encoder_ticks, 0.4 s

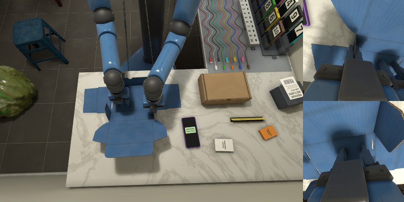R joints -24 14 80 -1 -85 8, 521 -27 17, 17 5 -98, 27 -96 0, 50. L joints -11 11 90 -4 -92 25, 531 144 48, 16 4 -99, 25 -97 0, 8. Torso joints 727. Base. Camera 741 185 857, -30 -7 -95, -21 98 -1
1779,2208,2963,2032,1085,2142,50,1921,2173,3072,1999,997,2338,8,727,0,0,2048

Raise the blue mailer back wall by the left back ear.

1781,2209,2939,2032,1110,2144,50,1862,2060,3179,1938,1089,2391,6,727,0,0,2048
